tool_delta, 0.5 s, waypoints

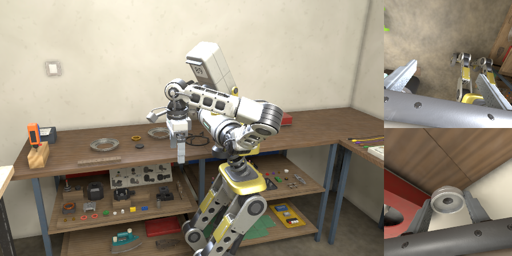R 8 686 2172, 8 94 33, -97 0 25, 57. L -47 446 959, 0 100 0, -25 0 97, 110. Base. Camera 789, 0 35 94, 100 -1 0

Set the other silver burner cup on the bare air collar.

R451324477515500540490 L500500500 B500500500
